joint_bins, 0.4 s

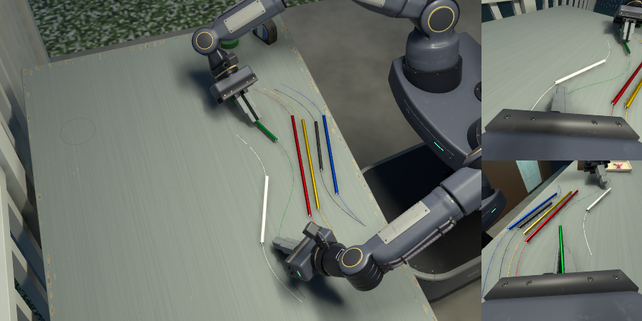R joints 17 62 5 48 27 92 61, 594 -185 21, -18 82 -54, 98 21 0, 8. L joints 14 61 3 51 42 60 78, 710 164 24, 34 -77 -53, -91 -40 0, 0. Torso joints 394. Camera 1057 714 1196, -25 -54 -80, -90 44 -2

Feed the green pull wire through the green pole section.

128 128 128 128 128 128 128 17 130 131 129 128 128 127 125 9 128
